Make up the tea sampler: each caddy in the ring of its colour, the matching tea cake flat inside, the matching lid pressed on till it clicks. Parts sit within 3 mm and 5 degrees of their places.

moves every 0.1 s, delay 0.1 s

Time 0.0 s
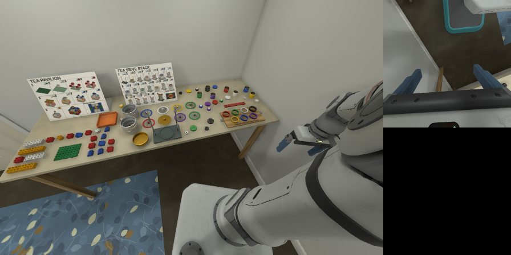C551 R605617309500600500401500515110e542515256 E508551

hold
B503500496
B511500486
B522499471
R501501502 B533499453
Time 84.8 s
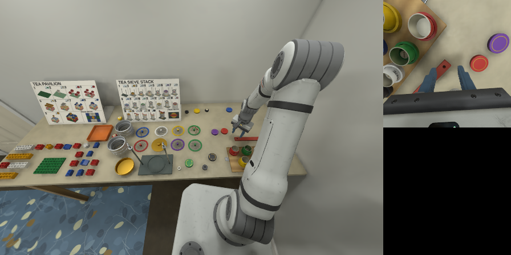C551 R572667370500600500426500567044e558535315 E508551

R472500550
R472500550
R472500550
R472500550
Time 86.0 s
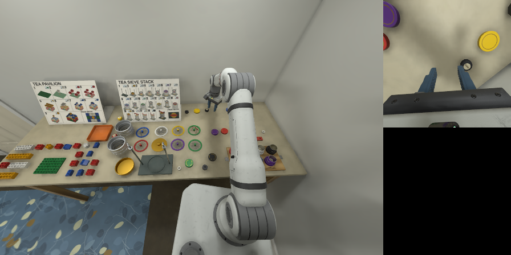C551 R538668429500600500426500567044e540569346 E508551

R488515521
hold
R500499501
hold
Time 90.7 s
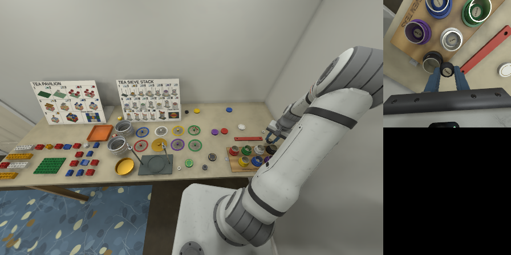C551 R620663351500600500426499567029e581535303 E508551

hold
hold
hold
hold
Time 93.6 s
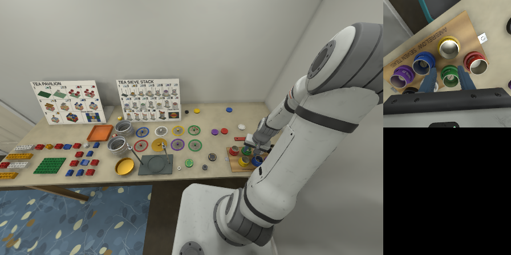C551 R581665333500600501409500540044e562524295 E508551

R475500493500496501500
R490500497
hold
hold
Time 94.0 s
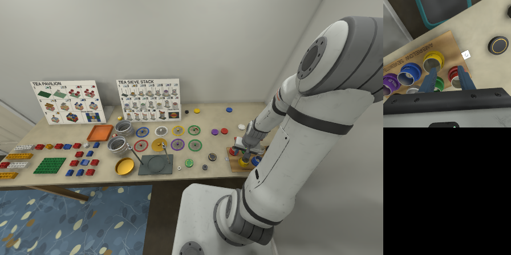C551 R569665330500600501406500534044e556522293 E508551

hold
B500500501
B500500505
B499500511
B499500520
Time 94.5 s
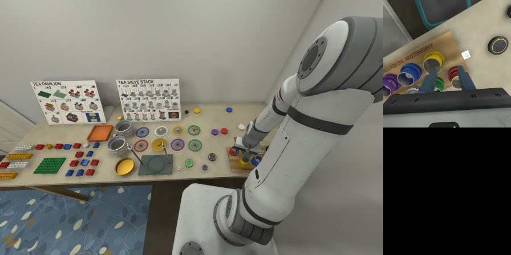C551 R569665330499600501406499534044e556522293 E508551

B498500529
B498500537
B498500545
R499499500500499500500 B498501554
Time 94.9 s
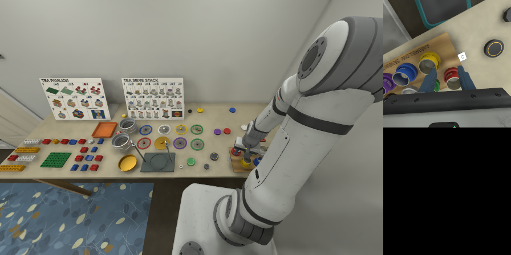C551 R569665330499600501406499534044e556522293 E508551

B497501562
B497501569
B497502576
B496502584
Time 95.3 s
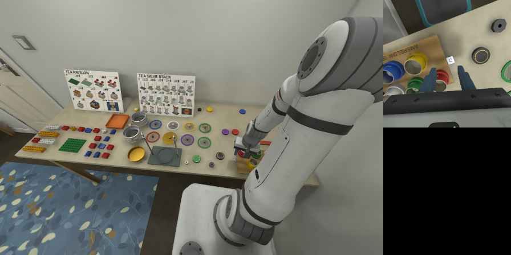C551 R569665330499600501406499534044e556522293 E508551

R500500500 B496502592
B496504596
B497505604
R499501501 B495504610
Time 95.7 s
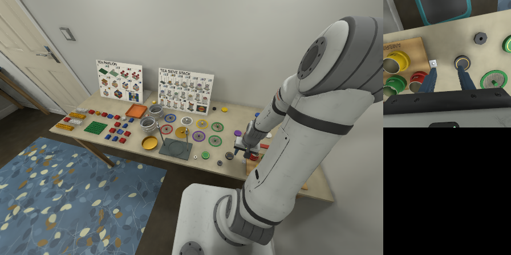C551 R569665330499600501406499534044e556522293 E508551

B495505616
B496508617
B494506622
R501499498500500500500 B493507626
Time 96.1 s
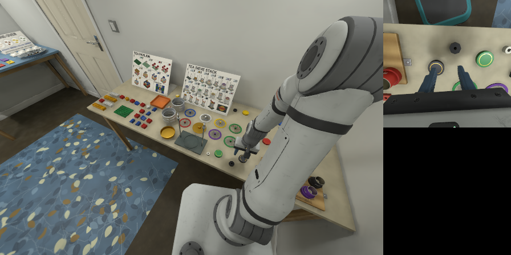C552 R569665330500600500406500534044e557522292 E508551

B497512622
B497511622
B494507621
B497512620
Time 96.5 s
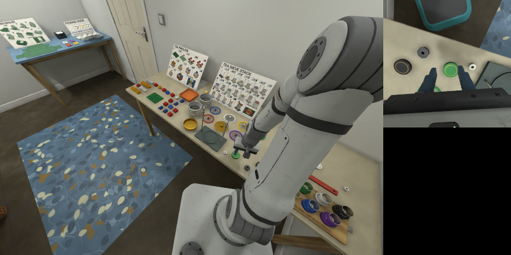C552 R570665329500600500406500534044e558522290 E508551

B498514618
B494508617
B496512619
B497516613
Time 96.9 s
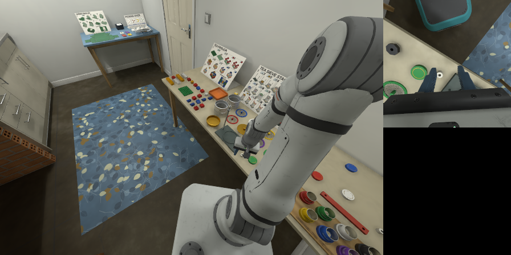C551 R568665330500600500406499534044e555522294 E508551

B494511613
B496514615
B498519604
B494514596
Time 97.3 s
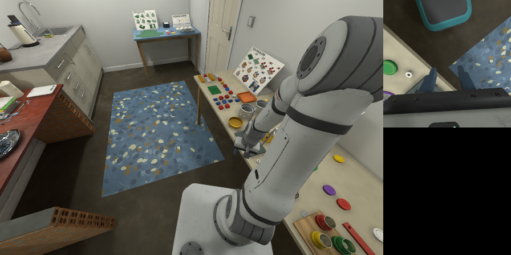C551 R568665331499600501406499534044e554523295 E508551

B493513600
B495519592
B493517586
B492515586
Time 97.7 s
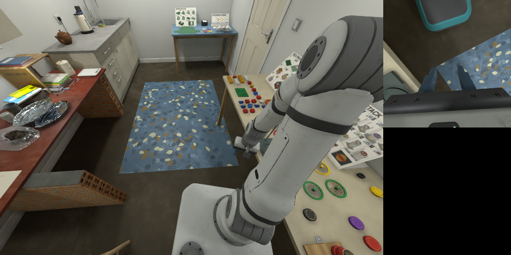C552 R569665329500600500406500534044e557522292 E508551

B494520582
B492519580
B491518581
B494521574
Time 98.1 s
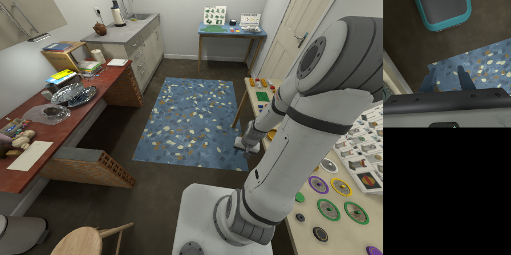C552 R569665329500600500406500534044e557522291 E508551

B495522570
B494520565
R503499496 B497523558
B499524548
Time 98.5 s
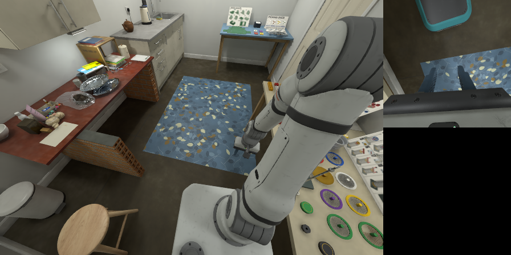C551 R569665330500600500406499534044e555522294 E508551

B499523540
R502499498 B500523531
B501524522
R500500501 B502524515
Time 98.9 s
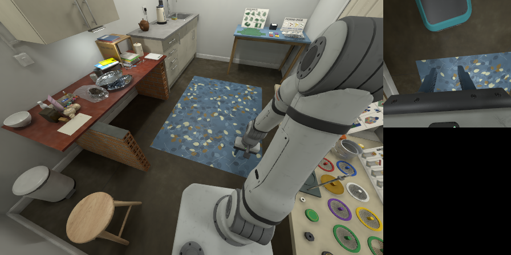C551 R569665330500600500406500534044e556522293 E508551

B507524506
B514524496
R500500501 B521524479
R502501501500501500500 B528522460
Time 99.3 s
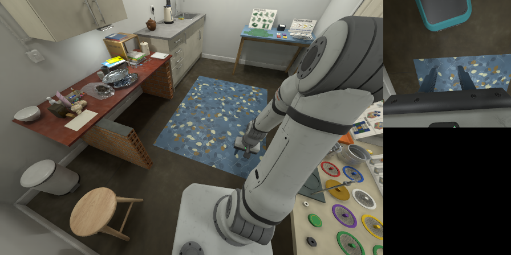C551 R569665330500600501406500534044e556522293 E508551

R502500500 B534521445
B541520431
B546518418
B551516410
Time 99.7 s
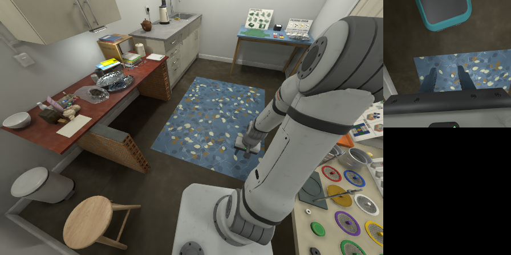C551 R570665330500600501406500534044e556522293 E508551

R501500499 B554514401
B558511396
B560509391
B562506387
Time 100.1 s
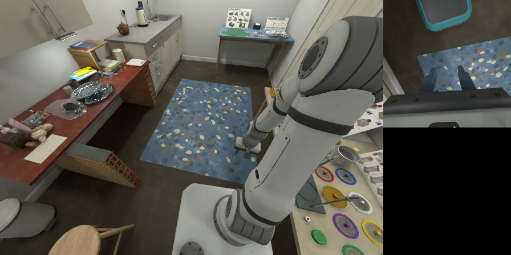C552 R570665330500600501406500535044e556522292 E508551

B562504384
B561502382
B559498383
R501500500 B558495390
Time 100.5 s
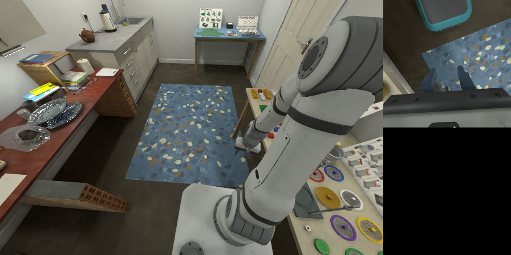C551 R570665330500600500406500534044e556522292 E508551

B553494397
B550491407
B547489421
B541488435
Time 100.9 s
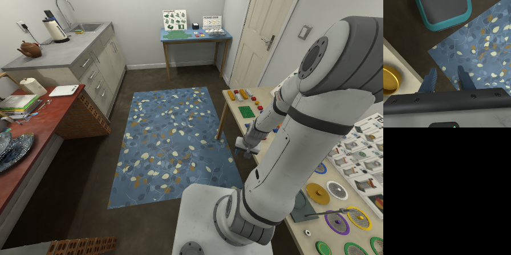C551 R570665330500600501406500535044e557522293 E508551

B536487451
R499499499 B532484473
B526483483
B519483491
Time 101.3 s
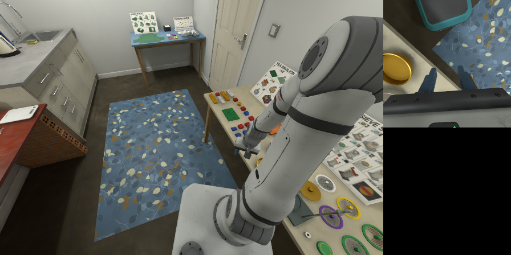C552 R570665329500600500406500535044e556522292 E508551

R498499499 B513482501
hold
hold
hold
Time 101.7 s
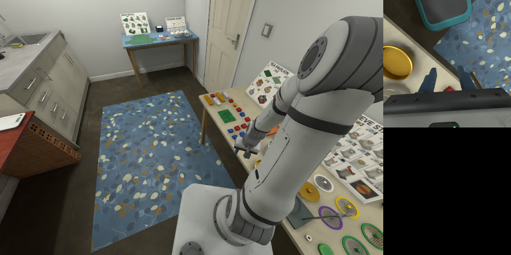C552 R569665330500600500406500534044e556522292 E508551

hold
hold
B500500500 E497500
E483499
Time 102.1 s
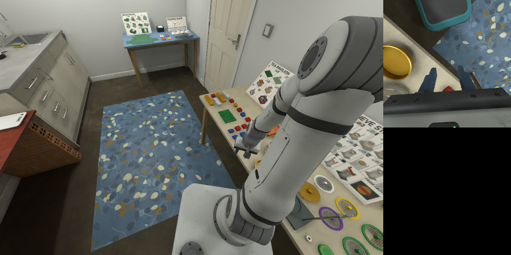C552 R570665330500600500406500534044e556522292 E508551

E459498
E429496
E397494
E370493
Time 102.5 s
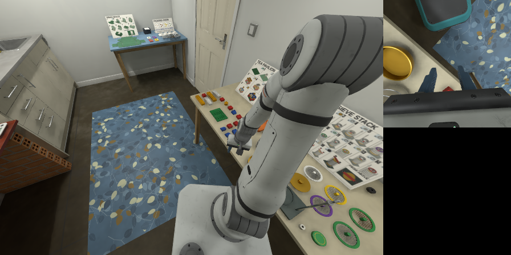C551 R557665337500600500403500523044e548522298 E501551

E347492
R501500500 E332491
E325490
E326490
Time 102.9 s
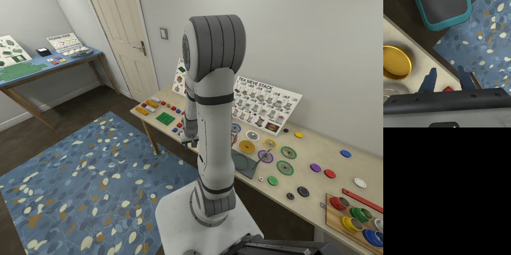C549 R489666350500600500406500467044e503523312 E469549

E336491
E352492
E376493
E405495
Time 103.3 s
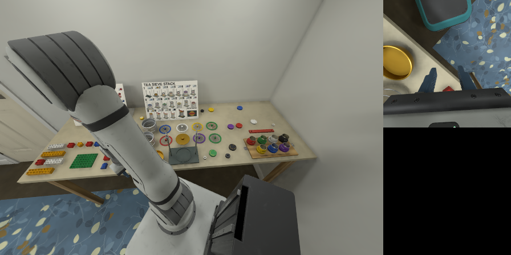C547 R415667314499600500448500414044e449524294 E429547

E439497
hold
hold
hold
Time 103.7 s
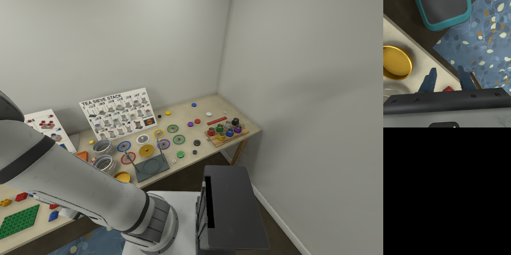C546 R391667281500600500479500402044e430524273 E410546

hold
hold
hold
R495484506500494500500
R488470514500488500500
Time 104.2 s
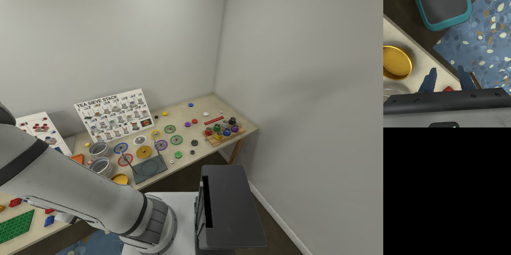C546 R391667280500600500481500402044e429524272 E410546

R478467528500483500500
R471476538500482500500
R465486545500481500500
R464491547500481500500
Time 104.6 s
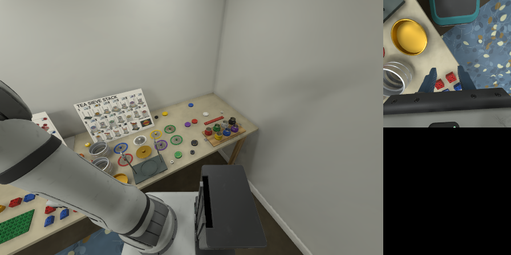C546 R381655292499600499503499400044e436522274 E410546

R464496548501481500500
R462499548501481500500
R463501547501481500500
R463502547500481500500
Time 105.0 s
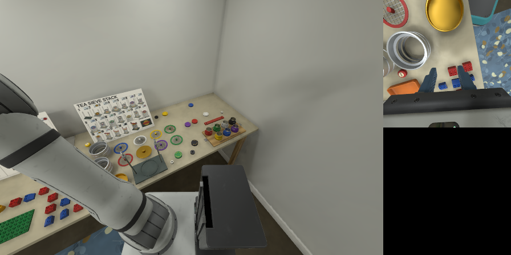C546 R367654311500600499530499405044e426527283 E410546

R463505548500481500500
R463508548501480501500
R464511547501480501500
R465515545501481501500
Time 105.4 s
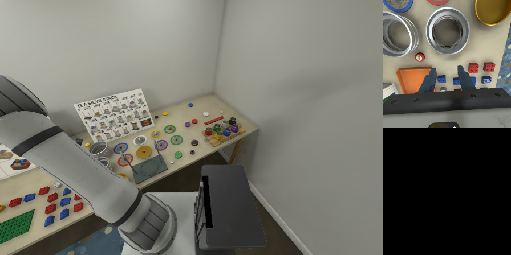C546 R352656330500600500554499416044e415536293 E410546

R468519541500484500500
R473521534500486500500
R484514521501491501500
hold
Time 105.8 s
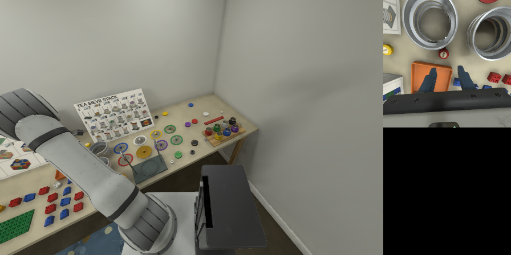C546 R340663345501600499572499430044e404549304 E410546

R500499500501500501500
hold
hold
R505522503
